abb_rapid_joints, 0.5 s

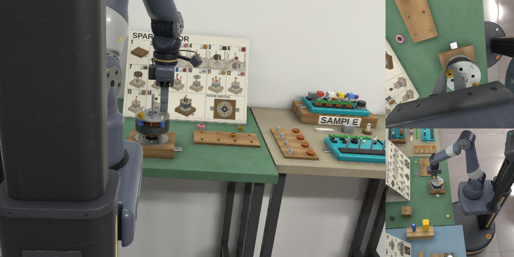R joints 27 26 112 0 41 64, 359 -152 122, 0 0 -100, -100 1 0, 18. Torso joints 521. Base. Camera -681 -148 491, 92 -8 -38, -6 -100 7
MoveAbsJ [27.0,26.2,112.3,-0.2,41.4,63.9], vmax, fine, tool0;
g_MoveTo 17.7;
Set_torso [521.3];
Set_base [0.0,0.0,0.0];

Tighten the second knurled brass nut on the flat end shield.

MoveAbsJ [26.8,26.3,112.2,-0.2,41.5,123.7], vmax, fine, tool0;
g_MoveTo 0.0;
Set_base [0.0,0.1,0.0];
